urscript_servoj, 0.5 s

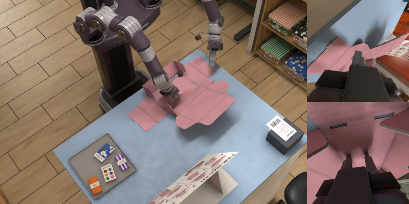R joints -9 57 8 86 41 34 59, 498 -35 19, -4 36 -93, -100 -9 0, 40. L joints 23 29 51 76 85 45 -47, 517 209 71, 48 -57 -67, 56 -38 73, 0. Torso joints 721. Base. Camera 1338 -719 1584, -46 31 -83, 63 77 -7
servoj([-0.1596, 0.9895, 0.1439, 1.5072, 0.7110, 0.5970, 1.0276]) # right
rq_move(147) # right
servoj([0.3961, 0.5128, 0.8902, 1.3312, 1.4879, 0.7935, -0.8288]) # left
rq_move(255) # left
set_torso([0.721])
set_base([0.000, 0.000, 0.0000])

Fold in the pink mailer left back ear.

servoj([-0.1590, 1.0097, 0.1469, 1.4942, 0.7150, 0.5967, 1.0240]) # right
rq_move(146) # right
servoj([0.3632, 0.7886, 0.8315, 1.0455, 1.4913, 0.8087, -0.9450]) # left
rq_move(254) # left
set_base([0.000, 0.000, -0.0002])
